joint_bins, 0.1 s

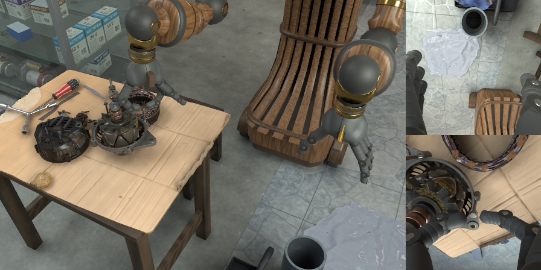R joints 35 -2 77 -5 -106 -148, 655 -238 605, 10 -6 -99, -84 54 -12, 15, tips 0 -17 129, 23 100 132, 0 16 131, -23 102 129. L joints 26 0 88 0 -114 90, 579 237 577, 0 0 -100, 0 -100 0, 126, tips 0 76 145, 23 -74 147, 0 -74 147, -23 -74 147. Torso joints 497. Camera 1271 288 1242, -64 -37 -68, -48 88 -2

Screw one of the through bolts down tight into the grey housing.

128 128 127 127 128 109 32 128 128 128 128 128 128 128 128 128 128 128 128 128 128 128 128 128 128 255 128 128 128 128 128 128 128 128 128 128 128 128 128
